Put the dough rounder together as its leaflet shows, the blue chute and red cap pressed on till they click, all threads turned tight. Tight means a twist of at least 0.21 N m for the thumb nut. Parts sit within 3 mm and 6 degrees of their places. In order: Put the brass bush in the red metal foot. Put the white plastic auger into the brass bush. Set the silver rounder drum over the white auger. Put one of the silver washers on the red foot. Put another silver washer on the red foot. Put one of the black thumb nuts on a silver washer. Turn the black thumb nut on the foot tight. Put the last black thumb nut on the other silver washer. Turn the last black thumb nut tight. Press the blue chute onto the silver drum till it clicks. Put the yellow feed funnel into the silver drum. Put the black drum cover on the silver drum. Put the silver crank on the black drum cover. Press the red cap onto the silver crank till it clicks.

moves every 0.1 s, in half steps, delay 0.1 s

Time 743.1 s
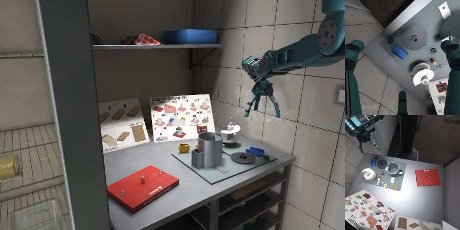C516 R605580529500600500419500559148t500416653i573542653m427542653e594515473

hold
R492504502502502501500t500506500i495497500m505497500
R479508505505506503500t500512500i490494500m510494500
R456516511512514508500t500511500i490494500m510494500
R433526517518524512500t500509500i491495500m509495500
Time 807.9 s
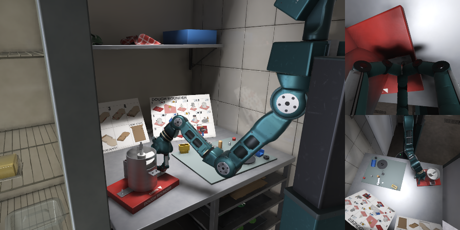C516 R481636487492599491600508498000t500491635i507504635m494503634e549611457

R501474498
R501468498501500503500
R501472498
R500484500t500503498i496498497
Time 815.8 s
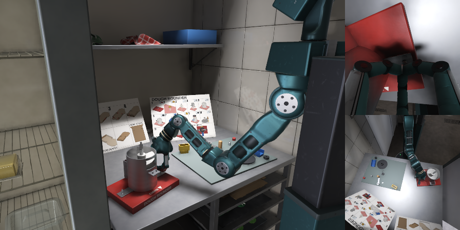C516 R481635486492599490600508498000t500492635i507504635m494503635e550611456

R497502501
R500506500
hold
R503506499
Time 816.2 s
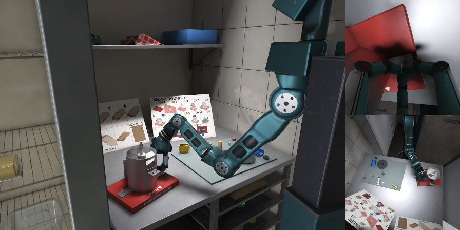C516 R481635486491599490600508498000t500492636i507504635m494503635e549611456

hold
R502504501
R503504502
hold
R502502504
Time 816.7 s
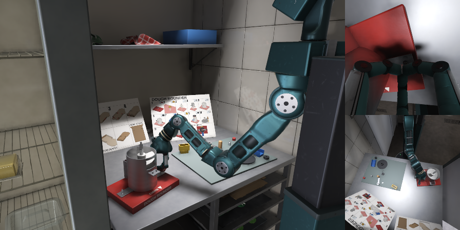C516 R481635486492599490600508498000t500492636i507504635m494503635e549611457

R501502505
R501504503
R498504499
R500506500
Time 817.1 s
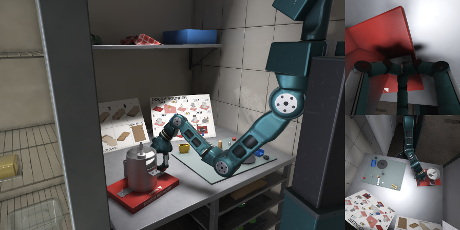C516 R481636487492599490600508498000t500492636i507504635m494503635e549611457

hold
R500508500
R500510500
hold
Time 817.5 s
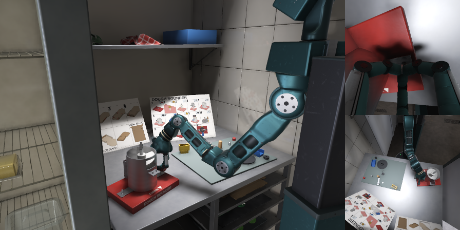C516 R481636487491599490600509498000t500492635i506504635m494503635e549611457

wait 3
R500508500
R500506500
R498504499
R499502502
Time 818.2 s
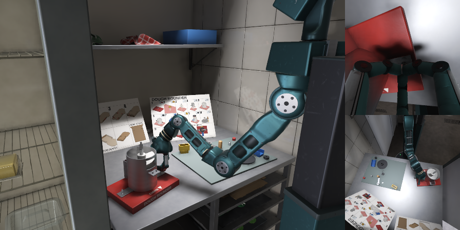C516 R481636487492599490600508498000t500492635i506504635m494503635e549611457

R502502501
hold
R503500499
R502500497
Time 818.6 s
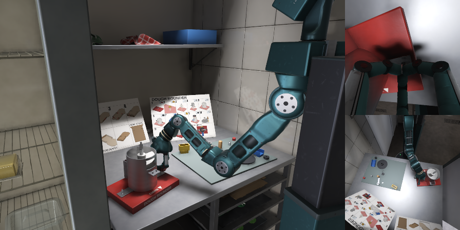C516 R481636487492599490600508498000t500492635i507504635m494503635e549611457

R502504497
R501506498
R501506498
R499508497
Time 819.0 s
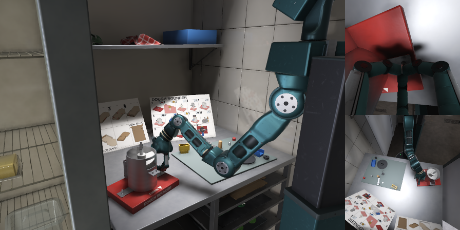C516 R481636487491599490600508498000t500492635i507504635m494503635e550611457

R499506497
R498504496
hold
R495502497
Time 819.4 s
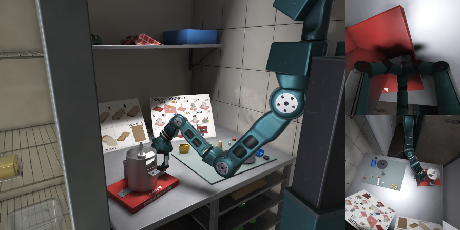C516 R481636487492599490600508498000t500492635i507504635m494503635e550611457

R494500499
hold
R497500501
R498500503
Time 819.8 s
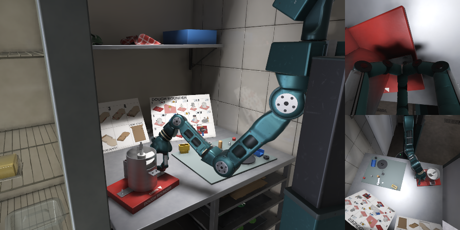C516 R480635487492599490600508498000t500492635i507504635m494503635e549611457

R500504504
R501506503
hold
R503506499
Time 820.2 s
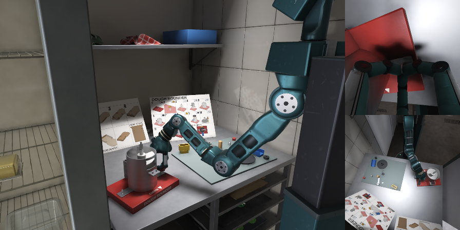C516 R480636487492599490600508498000t500492636i506504635m494503635e549610457

R504508500
R503506502
R505504503
R506504501
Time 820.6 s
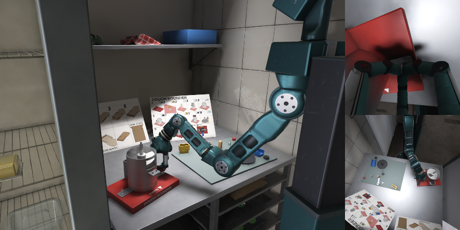C516 R481636487492599490600508498000t500492636i506504635m494503635e549611457

R504502500
R503500499
R500502500
R500506500
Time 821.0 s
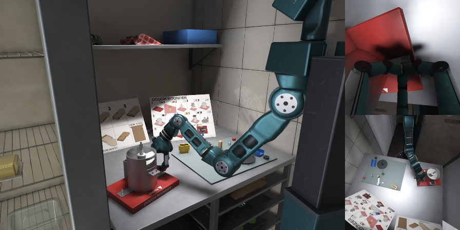C516 R481636488492599490600508498000t500492636i506504635m494503635e549611457

hold
R500508500
hold
R501506498
R502504497
R501506498
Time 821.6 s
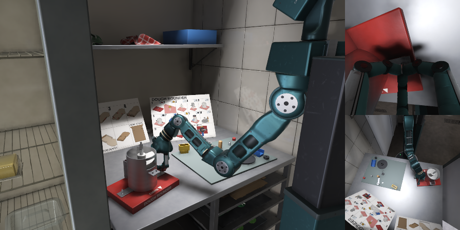C516 R481636488491599490600508498000t500491635i506504635m494503635e550611457

hold
R501508498
hold
hold
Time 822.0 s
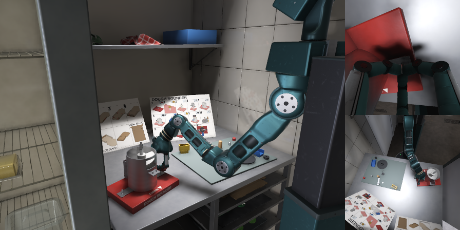C516 R481636488491599490600509498000t500491635i506504635m494503635e550611457

R503506495
hold
R502506497
R501508498
hold
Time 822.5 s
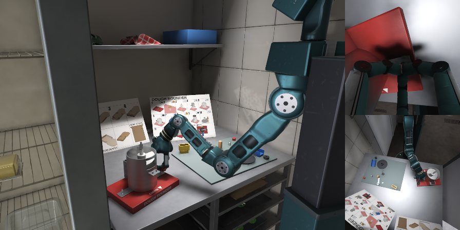C516 R481636487491599490600509498000t500491635i506504635m494503635e550611457

hold
R502506497
R501504494
R501504491
R502504489
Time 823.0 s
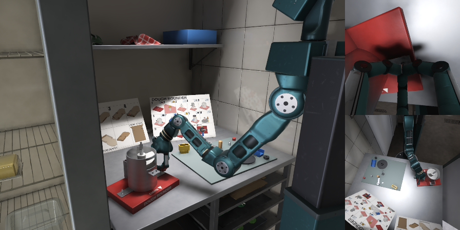C516 R481636487491599490600508498000t500491635i506504635m494503635e550611457

R501502491
hold
R497502498
R493500500
